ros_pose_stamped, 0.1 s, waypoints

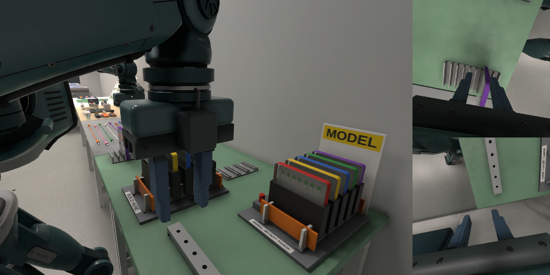R 252 -427 214, 0 0 -100, 100 1 0, 40. L 356 226 172, 1 -1 -100, -100 -1 -1, 35. Base. Camera 154 -623 358, 53 80 -28, 84 -55 1
right_pose: {position: {x: 0.2515, y: -0.4272, z: 0.2137}, orientation: {x: 0.705, y: 0.709, z: 0.001, w: 0.003}}
right_gripper: {position: 0.0402}
left_pose: {position: {x: 0.3561, y: 0.2263, z: 0.1718}, orientation: {x: 0.709, y: -0.705, z: 0.006, w: 0.002}}
left_gripper: {position: 0.0354}
base: {forward: 0.0000, left: 0.0000, turn_left: 0.000}

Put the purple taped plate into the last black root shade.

right_pose: {position: {x: 0.2512, y: -0.4274, z: 0.2142}, orientation: {x: 0.705, y: 0.709, z: 0.002, w: 0.003}}
left_pose: {position: {x: 0.3479, y: 0.2539, z: 0.1703}, orientation: {x: 0.708, y: -0.706, z: 0.002, w: 0.001}}
base: {forward: 0.0002, left: 0.0001, turn_left: 0.000}
